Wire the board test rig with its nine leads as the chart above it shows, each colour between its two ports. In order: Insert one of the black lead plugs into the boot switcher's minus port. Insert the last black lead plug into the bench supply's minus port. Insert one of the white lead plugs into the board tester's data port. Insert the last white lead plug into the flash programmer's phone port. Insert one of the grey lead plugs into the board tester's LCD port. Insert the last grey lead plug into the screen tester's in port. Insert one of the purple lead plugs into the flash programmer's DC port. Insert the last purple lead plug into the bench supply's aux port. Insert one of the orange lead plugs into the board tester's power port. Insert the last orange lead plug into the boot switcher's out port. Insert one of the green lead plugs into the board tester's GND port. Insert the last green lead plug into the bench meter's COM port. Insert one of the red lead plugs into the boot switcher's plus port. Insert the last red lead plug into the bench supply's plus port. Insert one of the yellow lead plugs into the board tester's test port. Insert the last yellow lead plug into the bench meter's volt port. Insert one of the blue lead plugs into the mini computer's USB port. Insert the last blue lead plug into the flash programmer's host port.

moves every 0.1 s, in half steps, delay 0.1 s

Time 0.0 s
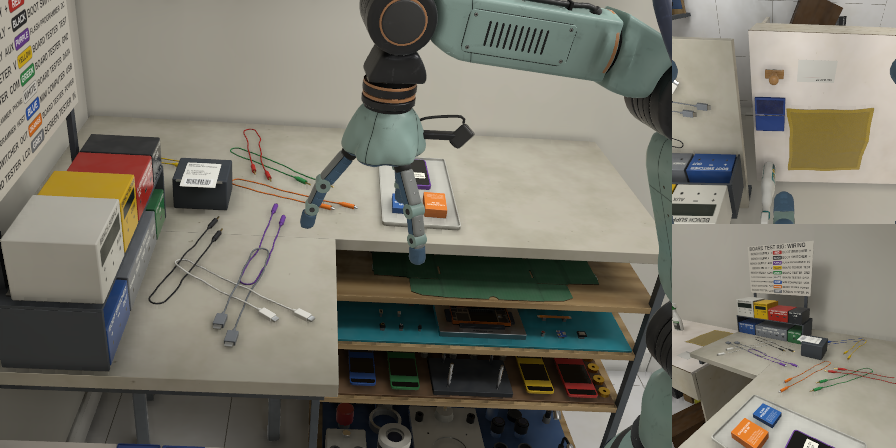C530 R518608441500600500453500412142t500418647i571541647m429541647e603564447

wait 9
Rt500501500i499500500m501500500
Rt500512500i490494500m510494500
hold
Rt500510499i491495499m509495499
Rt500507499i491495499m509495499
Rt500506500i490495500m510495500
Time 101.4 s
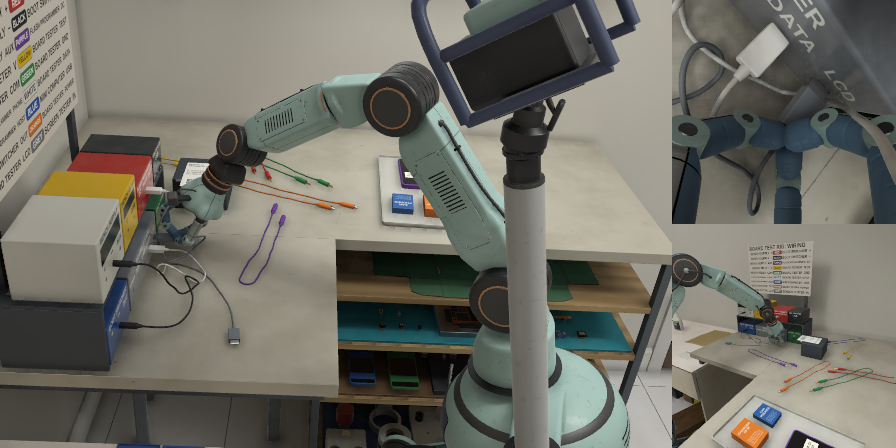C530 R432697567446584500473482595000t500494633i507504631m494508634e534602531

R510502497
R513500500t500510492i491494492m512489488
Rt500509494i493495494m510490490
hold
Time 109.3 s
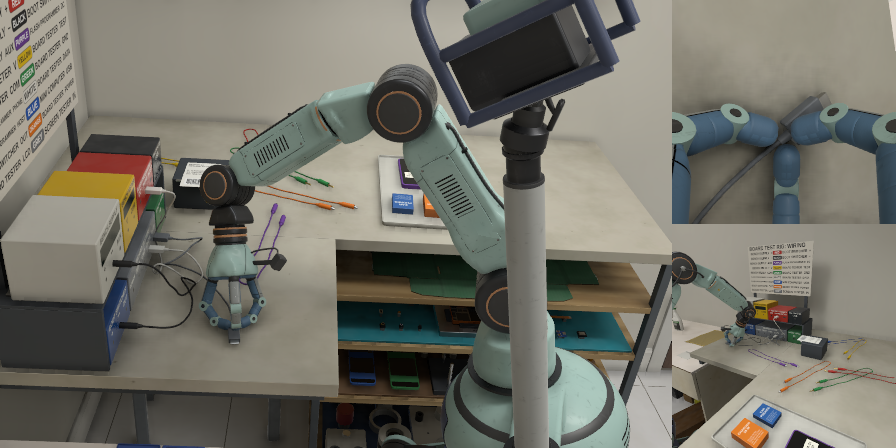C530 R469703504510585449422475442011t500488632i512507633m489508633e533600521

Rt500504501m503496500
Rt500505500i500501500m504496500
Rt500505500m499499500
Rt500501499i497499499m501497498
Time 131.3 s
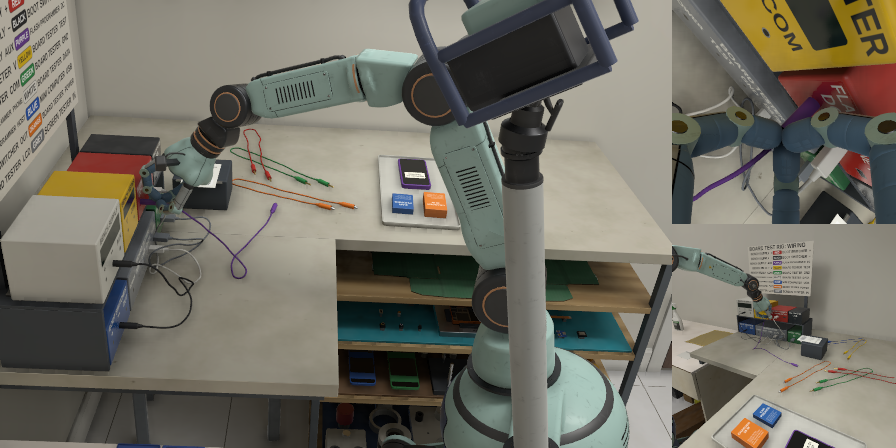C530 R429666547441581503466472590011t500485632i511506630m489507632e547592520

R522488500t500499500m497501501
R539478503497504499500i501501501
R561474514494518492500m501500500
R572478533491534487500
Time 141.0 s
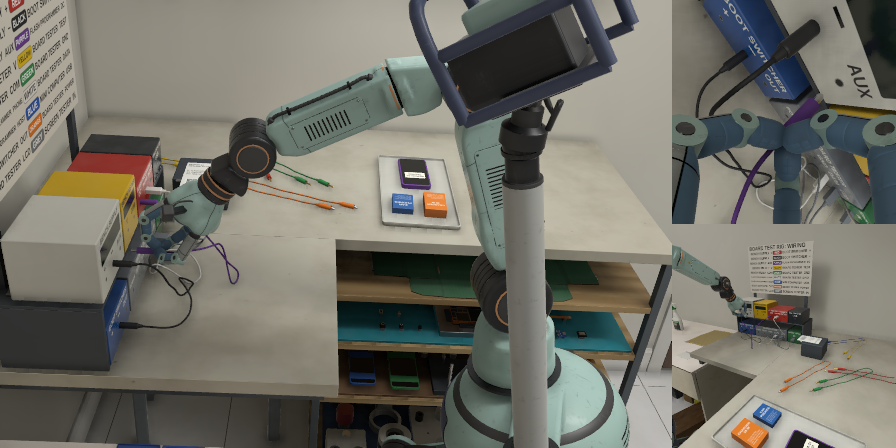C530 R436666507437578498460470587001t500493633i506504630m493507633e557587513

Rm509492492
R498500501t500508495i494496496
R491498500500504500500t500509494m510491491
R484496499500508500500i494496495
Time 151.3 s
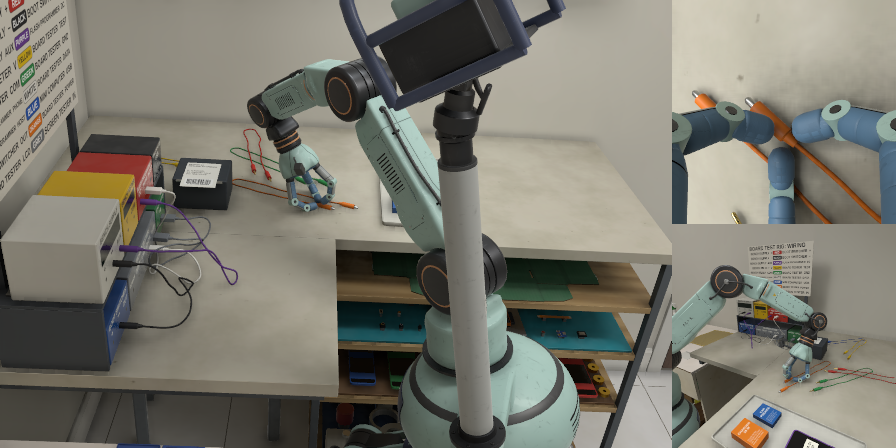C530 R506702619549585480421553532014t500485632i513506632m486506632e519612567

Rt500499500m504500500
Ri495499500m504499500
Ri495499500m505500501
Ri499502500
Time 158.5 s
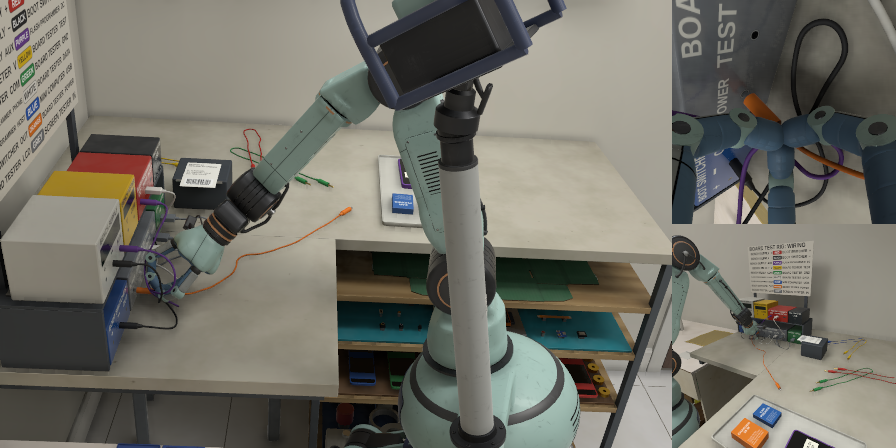C530 R432697521433570475574563477000t500492631i507502634m492502633e532589527

hold
R490502498t500513490i477488478m522490479
R484502499t500516487i474486472m526488473
R482500500i473486471m526487472
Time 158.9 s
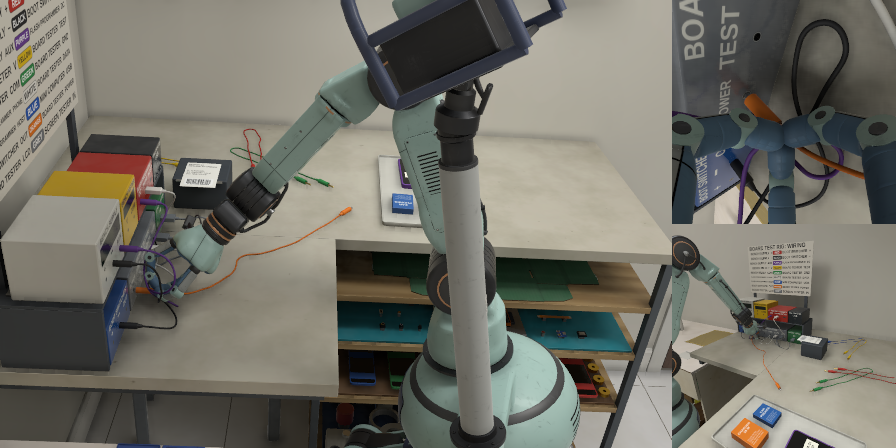C530 R431697521433570475574563477000t500493631i507503634m492503633e532589527

R480500501t500516487
R479502499t500516486
R480500501m527486472
hold
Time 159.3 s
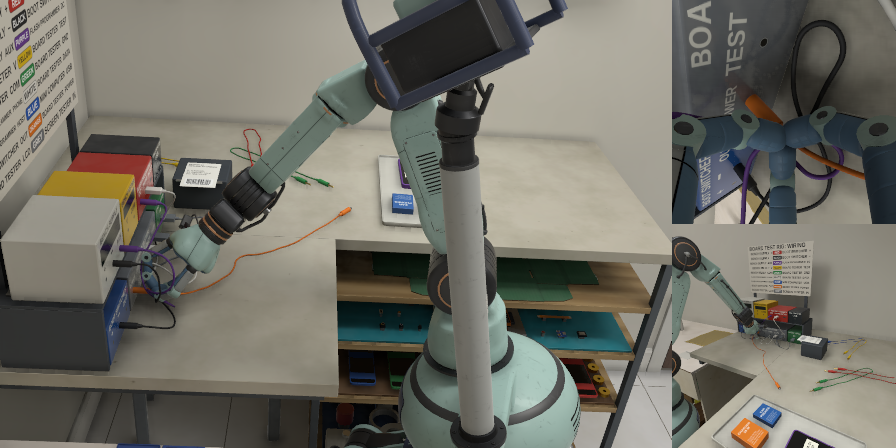C530 R430697521433570475575563477000t500494631i507504634m492504633e531590527

hold
hold
R491502500t500513489i476486475m524487476
R497502499t500503496i488493488m512494488
R497502499t500492501i504502497m497503497
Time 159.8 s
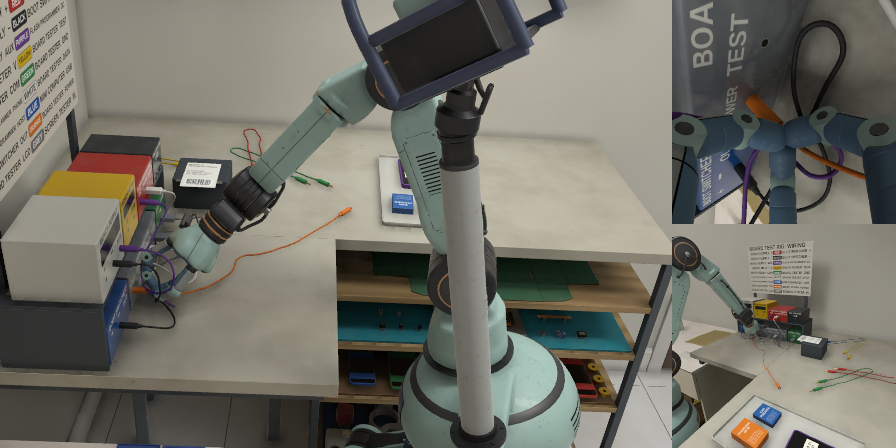C530 R430697522433570475574563477000t500493631i507503634m492503634e531590527

R497502499t500489502i509506499m492506499
R503502501t500488503i510507500m491507500
R512500501t500491502
R527496500t500494502i503502501m498502501
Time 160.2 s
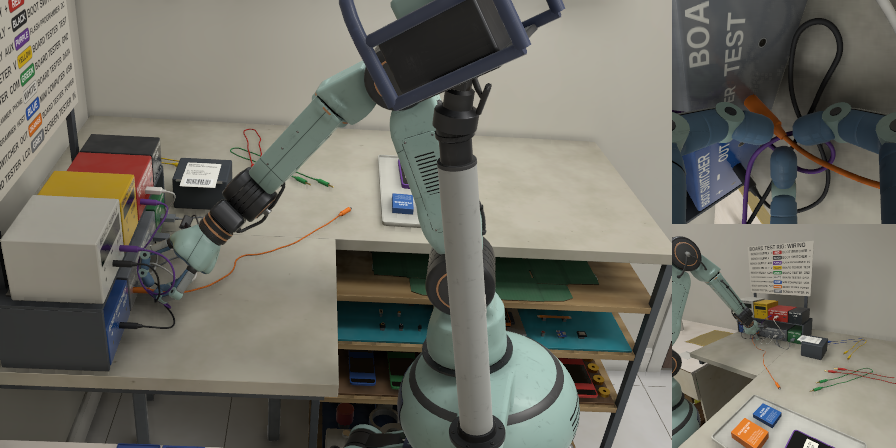C530 R431697522433570475574563477021t500481633i516509632m484509632e532589527

R546494502503498501500t500499501m500500501
R564492504518486500500t500502500
R573492508533472499500t500503499i499499500
R571490521543462496500
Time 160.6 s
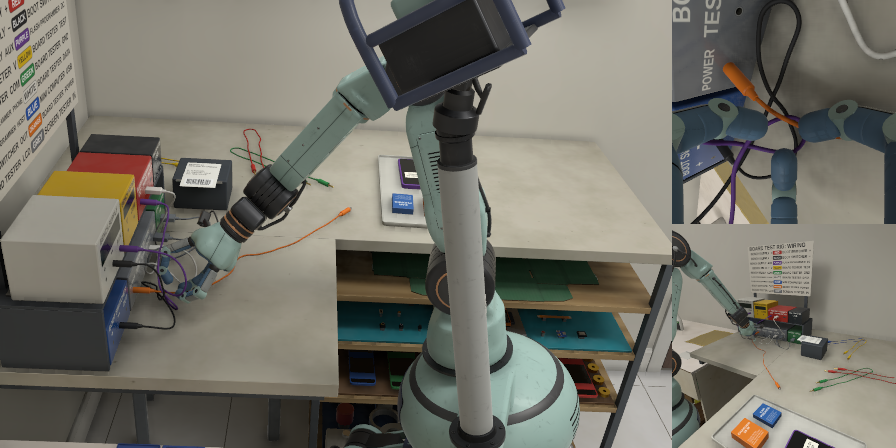C530 R444695522435573477576565493022t500481633i516510633m484509633e543586525

R563492536547456495500
R551492544548452494500t500501500
R543494550548450494500
R538492553547448492500
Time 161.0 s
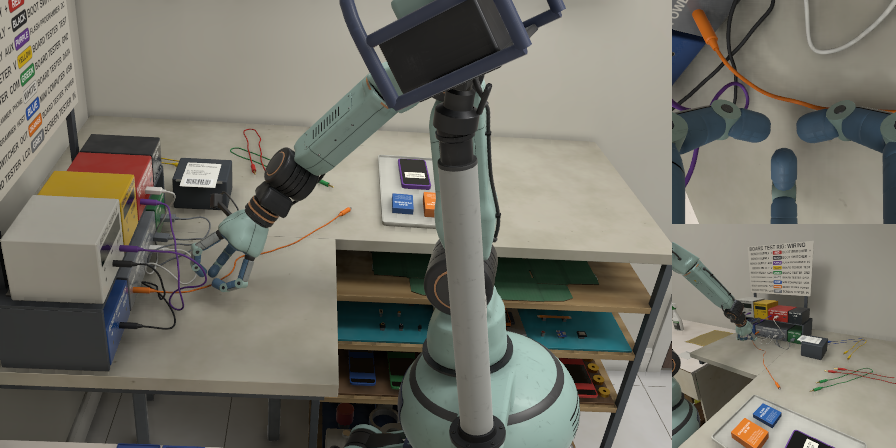C530 R456693532445582484571557542020t500482633i515509633m484509633e553583523

R537492551547446490500
R536492549546444488500
R536494549543444487500
R533494548542442486500
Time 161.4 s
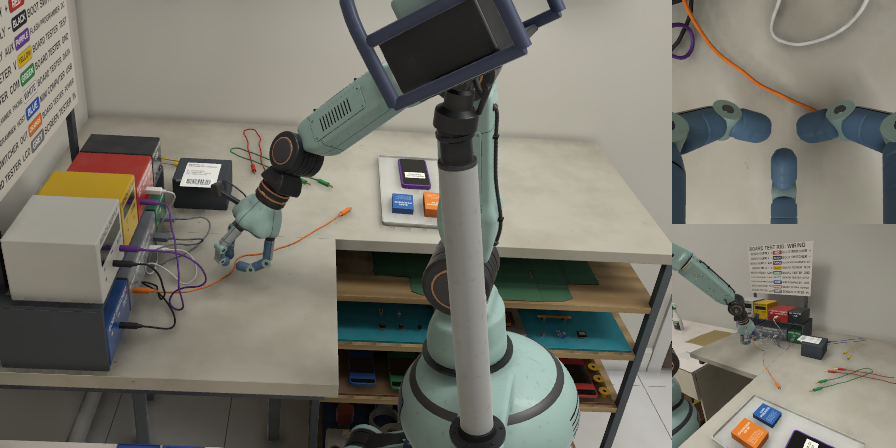C530 R465692542456590492547531583020t500482633i515509633m484509633e556583521

R532492547539442485500
R531494545537440484500
R531494545534440483500
R531494545533440481500
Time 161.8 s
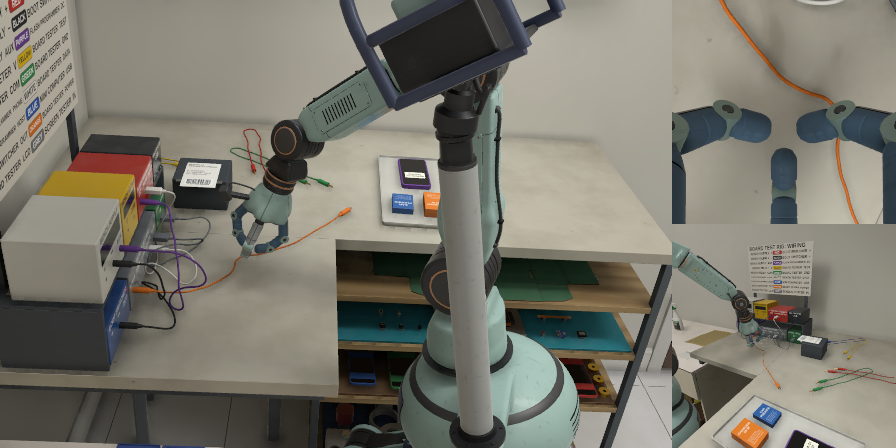C530 R472690552469595500506502600020t500482633i515509633m484509633e557583520

R530492543532438479500
R530492543530438479500
R530494543527440478500
R530494541523438475500
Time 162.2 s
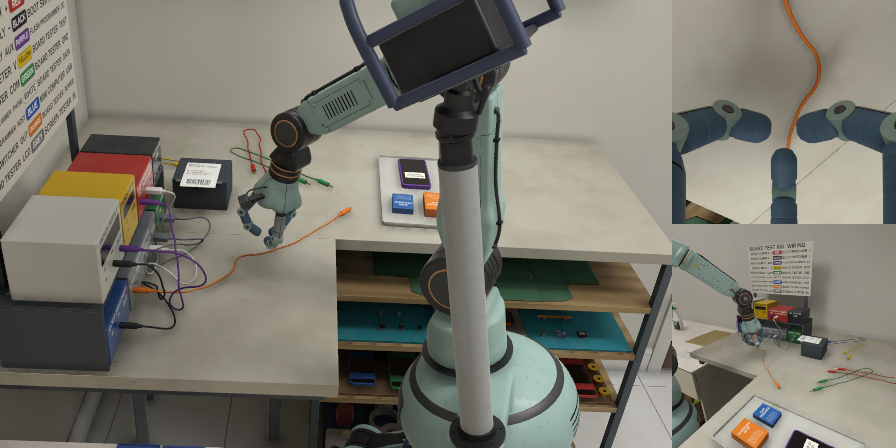C530 R480689562481598510459483590020t500482633i515509633m484509633e557583519

R530494543522436473500
R530494543520438472500
R530494543517438471500
R530494543514438470500
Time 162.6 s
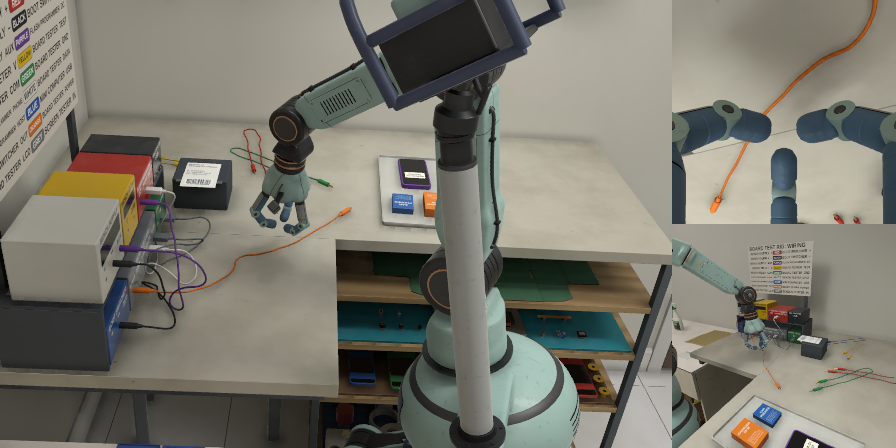C530 R487687572495598518419485557020t500482633i515509633m484509633e555583520

R531494545513438469500
R531494545513438467500
R533494544510438466500
R534494546507440465500
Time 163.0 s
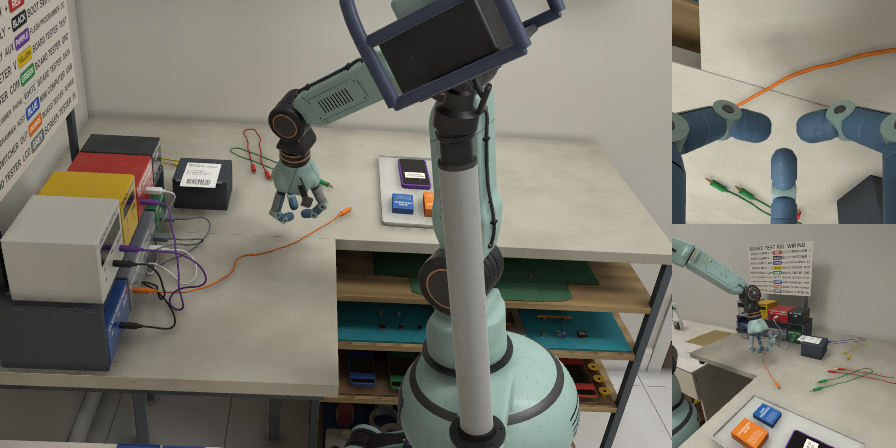C530 R495686582508596527401505512020t500482633i515509633m484509633e552583521

R535492547506440463500
R538492550503440461500
R539494552500442460500
R541494555500442460500
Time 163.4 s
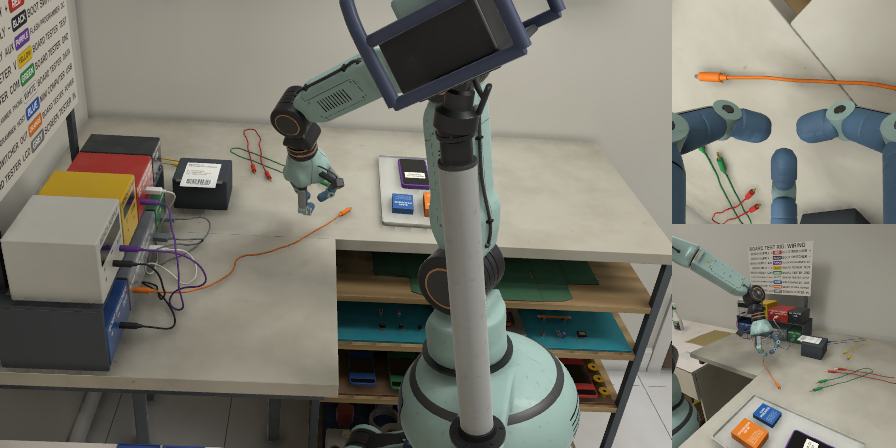C530 R503684593521592535411532468020t500482633i515509633m484509633e549584523

R542494557497444459500
R539500552496452462500
R531510545497460468500
R517524525498472479500
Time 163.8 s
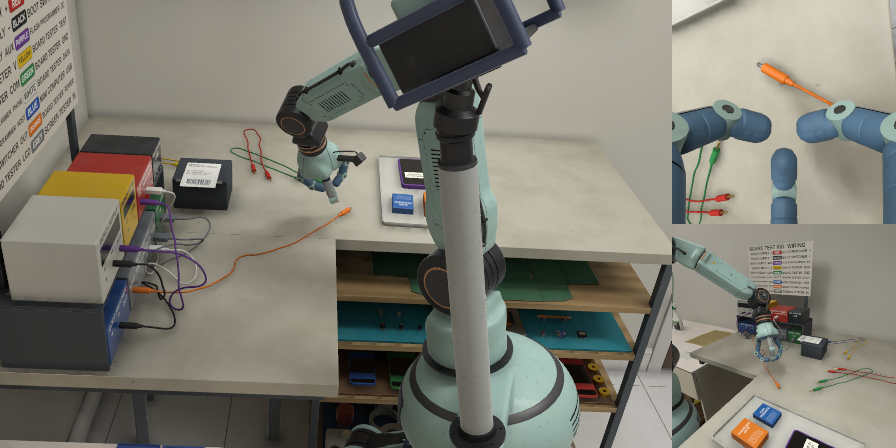C530 R512684605531585542441552438020t500482633i515509633m484509633e545585527

R506530508498484487500
R502522499
hold
hold
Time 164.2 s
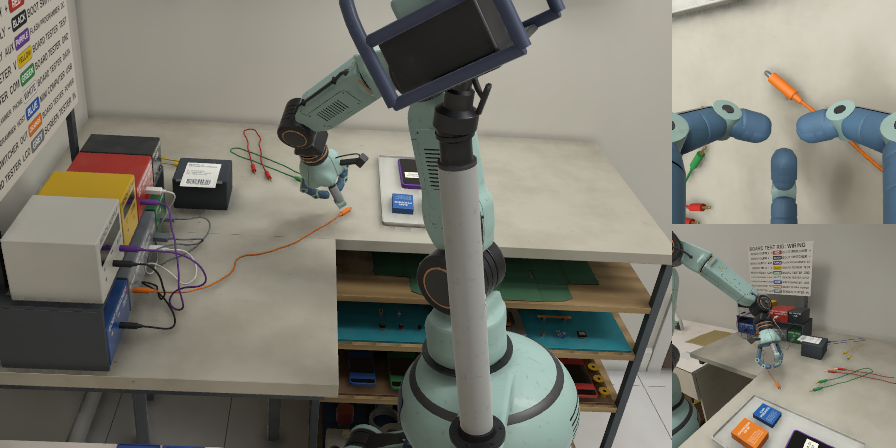C530 R513688606533584543449554433020t500482633i515509633m484509633e543586529

hold
R509518509
R519538520
R521546523500498500500
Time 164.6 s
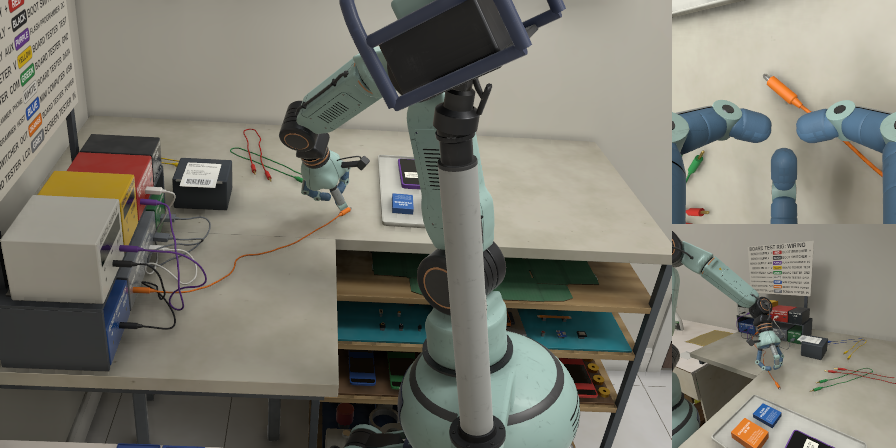C530 R515693608533584543449554433020t500482633i515509633m484509633e541587531

R519544520
R513536512
R507530505
R504526503
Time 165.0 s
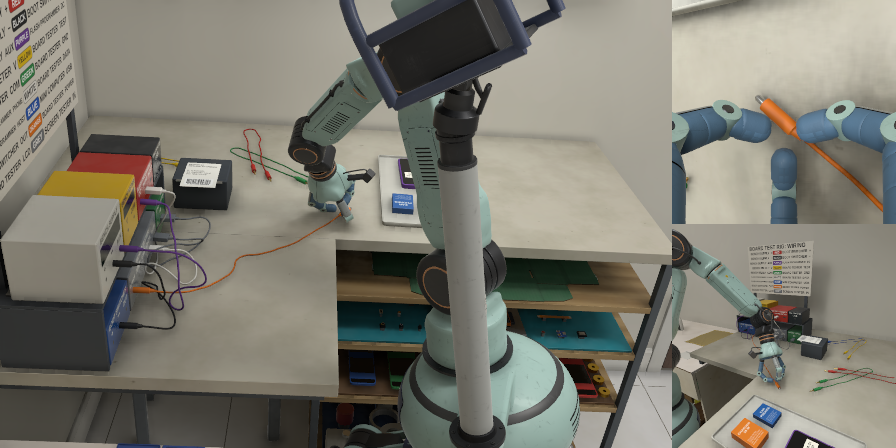C530 R518701611533584543449554433020t500482633i515509633m484509633e538588535

R502522504
R501514502
Ri500503501
hold
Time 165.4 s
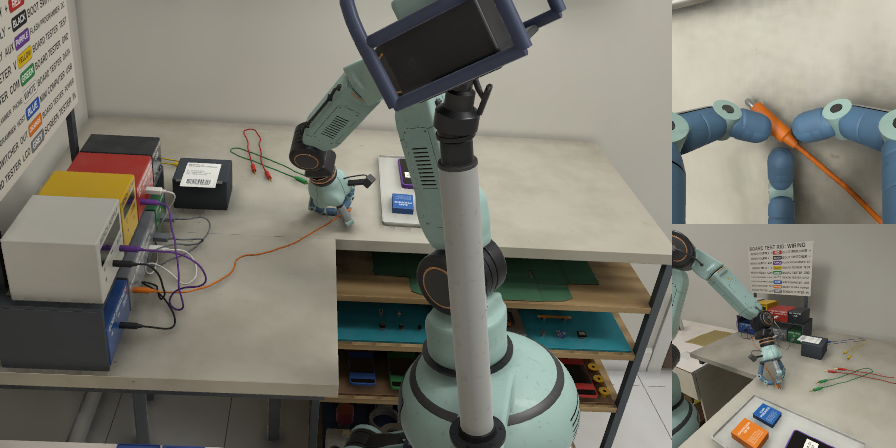C530 R518702611532584543449554433018t500482633i515506631m485506632e537589536

Ri500505502m500504502
Rt500505500i496502502m504501502
Ri496501502m504500501
Rt500505500m504500501
Rt500499500i495500500m505499500
